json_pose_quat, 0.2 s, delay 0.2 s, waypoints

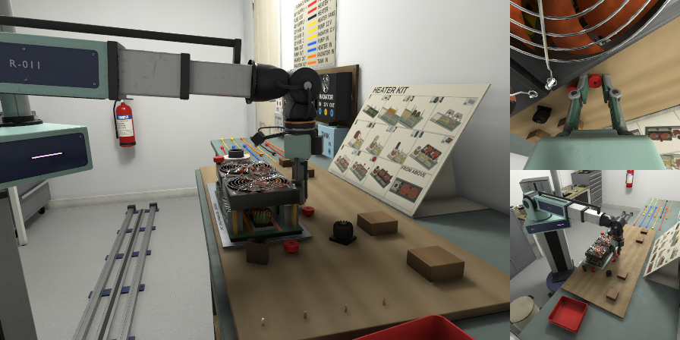R 486 485 45, 0 0 -100, -30 95 0, 23. Base. Camera 829 -141 276, -58 78 -24, 81 59 -3
{"arm": {"position": [0.486, 0.485, 0.045], "rotation": [0.001, -0.150, 0.989, 0.001], "gripper": 0.023}, "base": [0.000, 0.000, 0.000]}

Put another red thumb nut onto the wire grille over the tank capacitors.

{"arm": {"position": [0.475, 0.471, 0.144], "rotation": [0.035, -0.214, 0.976, 0.023], "gripper": 0.014}, "base": [0.000, -0.001, 0.000]}
